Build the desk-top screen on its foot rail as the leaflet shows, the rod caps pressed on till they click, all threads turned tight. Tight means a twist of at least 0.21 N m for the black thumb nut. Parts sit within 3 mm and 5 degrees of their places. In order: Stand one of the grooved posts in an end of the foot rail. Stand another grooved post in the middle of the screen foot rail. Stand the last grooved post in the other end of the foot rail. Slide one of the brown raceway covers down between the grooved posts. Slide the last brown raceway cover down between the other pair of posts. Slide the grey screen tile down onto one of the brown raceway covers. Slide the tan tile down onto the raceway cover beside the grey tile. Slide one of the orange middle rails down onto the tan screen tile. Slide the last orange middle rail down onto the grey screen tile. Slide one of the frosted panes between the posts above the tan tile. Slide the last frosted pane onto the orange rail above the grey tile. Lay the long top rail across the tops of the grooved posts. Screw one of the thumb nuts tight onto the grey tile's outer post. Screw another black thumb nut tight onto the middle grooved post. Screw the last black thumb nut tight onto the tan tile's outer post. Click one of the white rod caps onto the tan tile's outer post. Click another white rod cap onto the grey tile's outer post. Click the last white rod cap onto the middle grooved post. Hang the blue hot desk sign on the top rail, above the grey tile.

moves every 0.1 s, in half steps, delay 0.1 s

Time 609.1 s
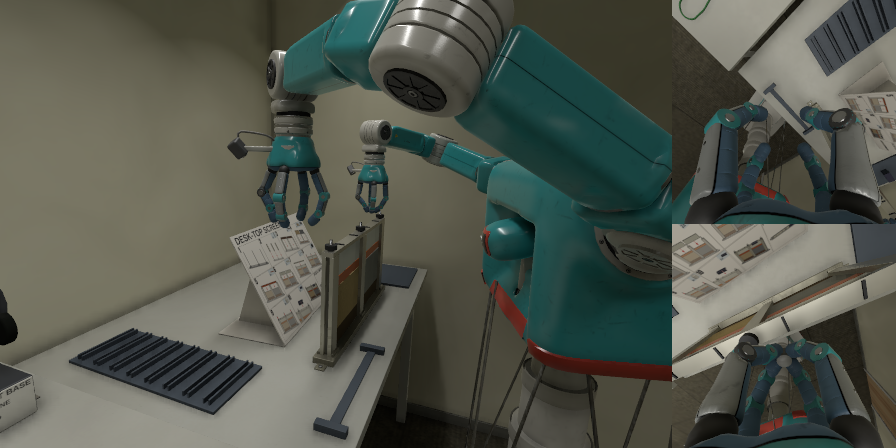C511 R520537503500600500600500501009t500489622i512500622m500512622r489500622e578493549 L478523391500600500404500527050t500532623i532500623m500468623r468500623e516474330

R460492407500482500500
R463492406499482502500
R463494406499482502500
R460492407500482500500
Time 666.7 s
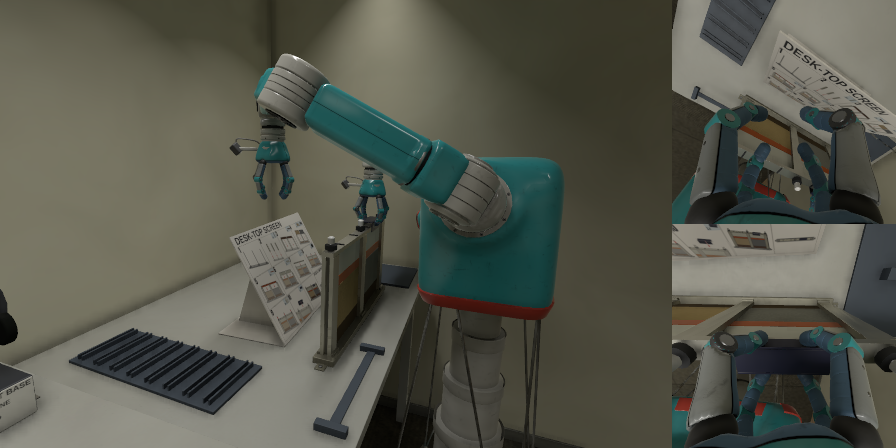C511 R523549521501600498590500543049t500468622i531500622m500531622r470500623e558499585 L456523471500600500414500550050t500532623i532500623m500468623r468500623e477474402

R503508499i486501496m503486495r511501497
R503508499i486501495m503486495r511501496
R501508498i486501496m503486496r511501497
R500508500i486501496m503486496r511501497
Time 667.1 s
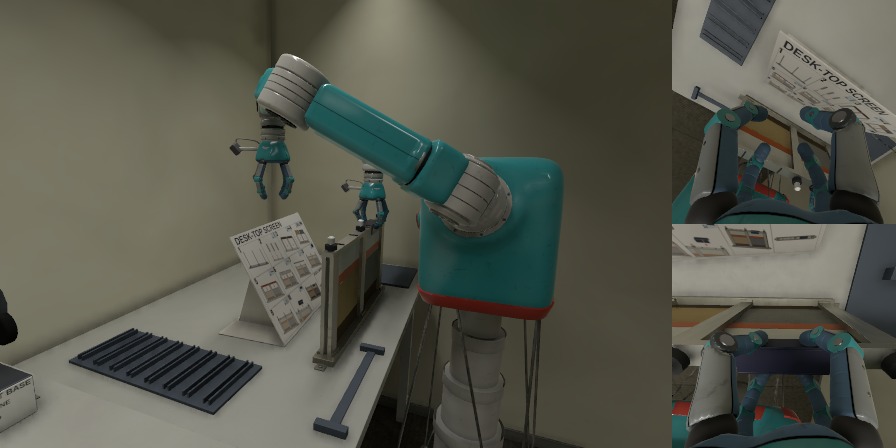C511 R523551521501600498590500543049t500468622i531500622m500531622r470500623e558501585 L456523471500600500414500550050t500532623i532500623m500468623r468500623e477474402

R502508501i485501495m503485495r511501497
R503498499i485502495m503486495r511502497
Ri486502496m503486495r511502497
Ri486502496m503486496r511502497
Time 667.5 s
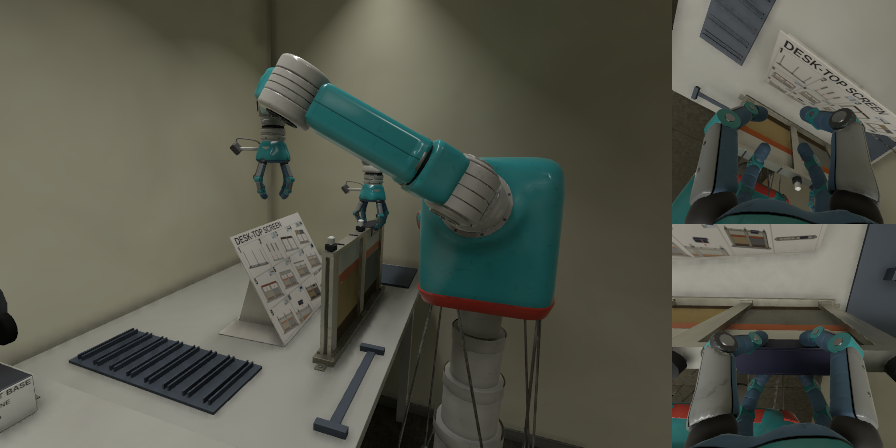C511 R523552521501600498590500543049t500468622i531500622m500531622r470500622e558501585 L456523471500600500414500551050t500532623i532500623m500468623r468500623e477474402

Ri486502496m503486496r511502497
Ri486502495m503486495r511502497
Ri486502496m503485495r511502497
Rt500506498i488501496m502488496r509501497
Rt500502499i495501499m501495499r503500499
Rt500499500i501500500m500501500r499500500
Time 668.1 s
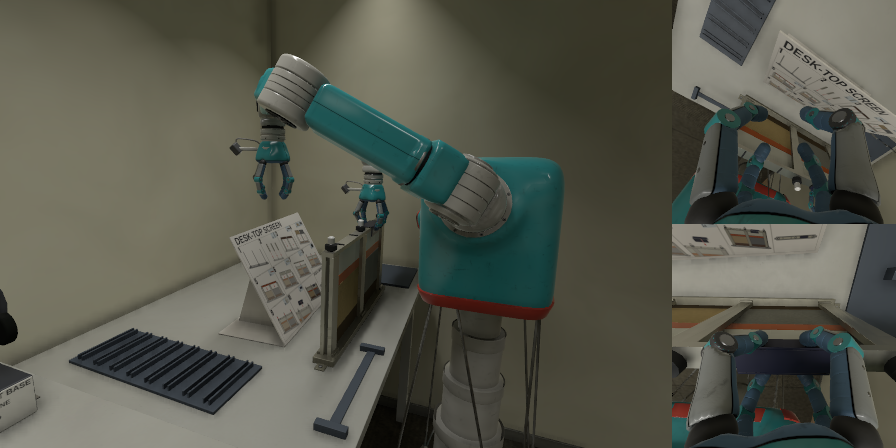C511 R523552521501600498590500543049t500468622i531500622m500531622r469500622e558501585 L456523471500600500414500550050t500532623i532500623m500468623r468500623e477474402

Rt500498500i502500500m500502500r498500500
Rt500497500i503500500m500503500r497500500
Rt500496500i504500500m500504500r496500500
Rt500494500i506500500m500506500r493500500
Rt500496501i505500501m500506501
Rm500504501
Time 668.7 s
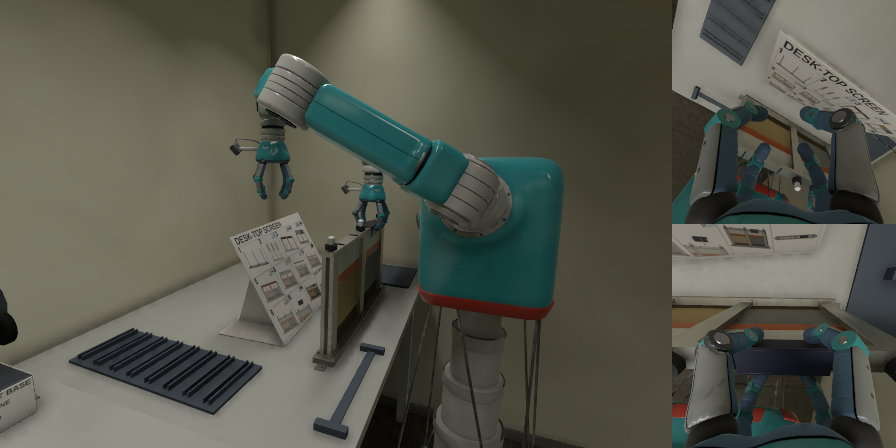C511 R523552521501600498590500543062t500462622i537500622m500537622r463500623e558501585 L456523471500600500414500551050t500532623i532500623m500468623r468500623e477474402

hold
hold
Rr500500501
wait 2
R500476500
R503452499
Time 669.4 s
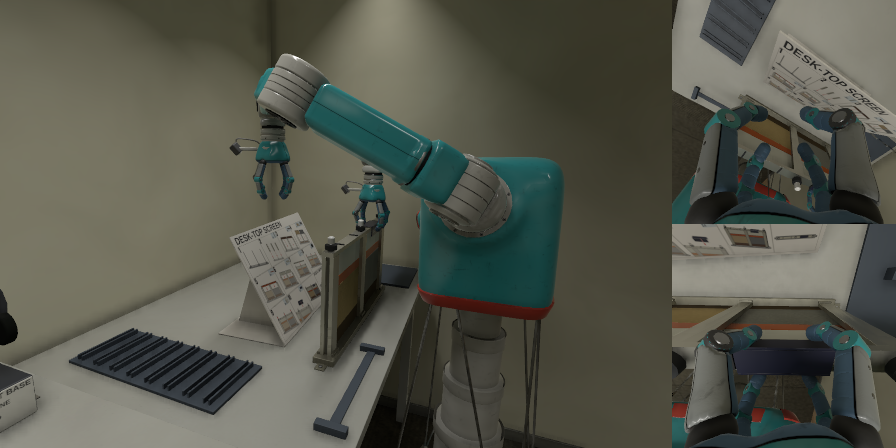C511 R523552521501600498590500543066t500460623i540500623m500540623r460500623e558501585 L456523471500600500414500551050t500532623i532500623m500468623r468500623e477474402

R503430499
R503416499
R503416499
R503426499
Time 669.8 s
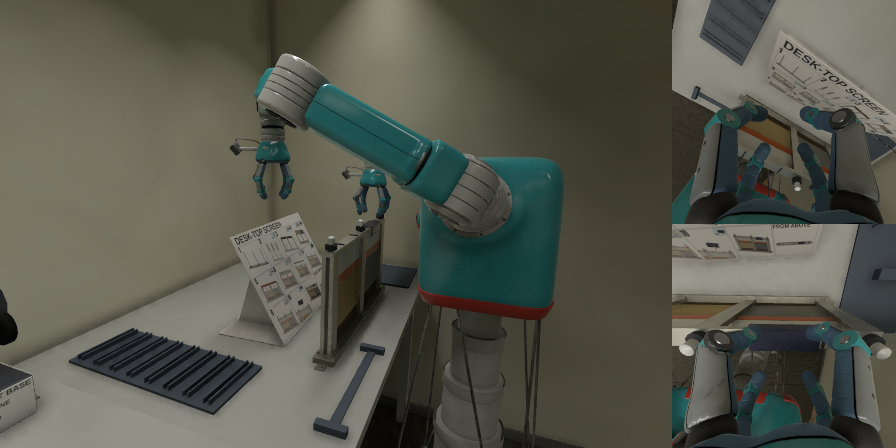C511 R523538521500600498590500543066t500460623i540500623m500540623r461500623e559494584 L456523471500600500414500551050t500532623i532500623m500468623r468500623e477474402

R501440498
R501456498
R501476498
R503490499
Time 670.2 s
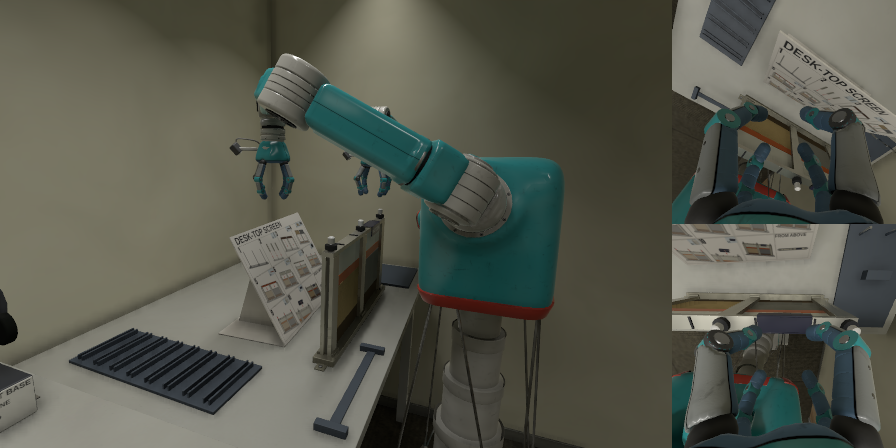C511 R523525521500600498590500543066t500460623i540500623m500540623r461500623e559488582 L456523471500600500414500551050t500532623i532500623m500468623r468500623e477474402

hold
hold
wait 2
R503500499
hold
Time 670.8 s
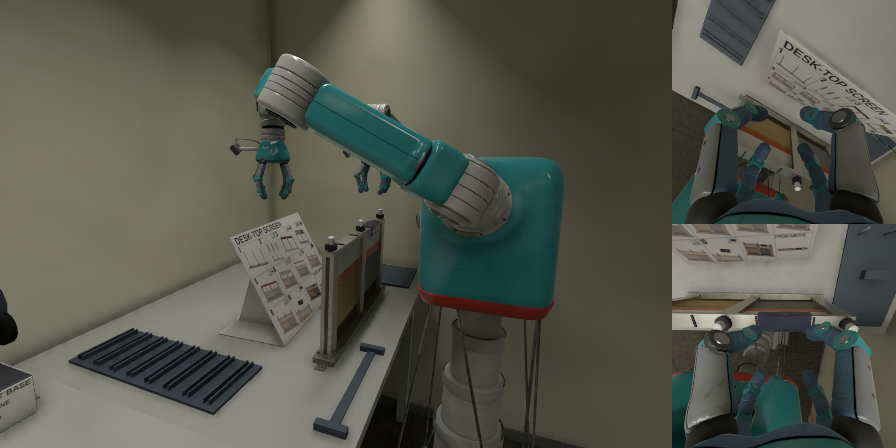C511 R523525521501600498590500543066t500460623i540500623m500540623r461500623e559487582 L456523471500600500414500551050t500532623i532500623m500468623r468500623e477474402

hold
hold
hold
hold
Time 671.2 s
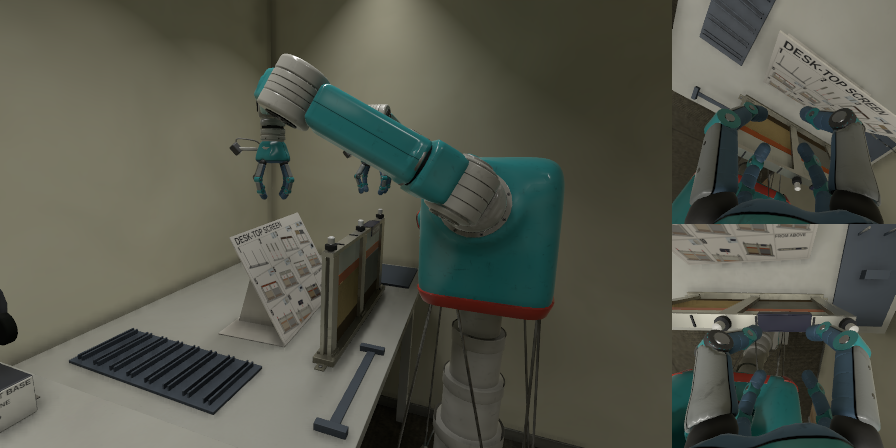C511 R523525521501600498590500543066t500460623i540500623m500540623r461500623e559487582 L456523471500600500414500551050t500532623i532500623m500468623r468500623e477474402

hold
hold
hold
hold
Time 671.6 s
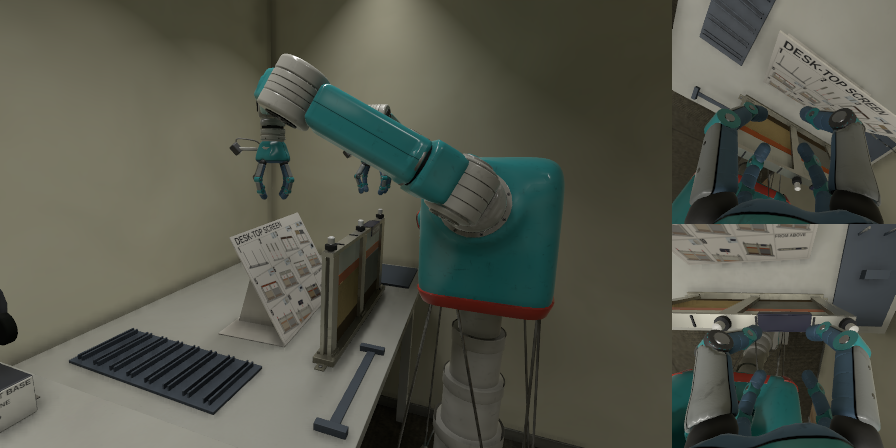C511 R523525521501600498590500543066t500460623i540500623m500540623r461500623e559487582 L456523471500600500414500550050t500532623i532500623m500468623r468500623e477474402

done
